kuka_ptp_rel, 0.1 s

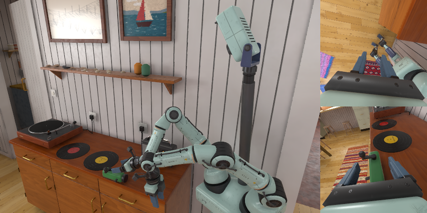R joints 45 17 19 122 -137 55 -34, 345 -543 100, 42 -79 -44, -88 -47 0, 83. L joints -47 50 -6 66 -12 81 162, 330 -146 131, -17 6 -98, -89 -44 13, 41. Torso joints 287. Camera 780 480 863, -56 -76 -32, -80 59 0

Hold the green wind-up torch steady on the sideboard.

R: PTP_REL {A1 0.07, A2 1.91, A3 -0.41, A4 -0.93, A5 -1.17, A6 0.60, A7 0.76}
R: GRIP(78.0)
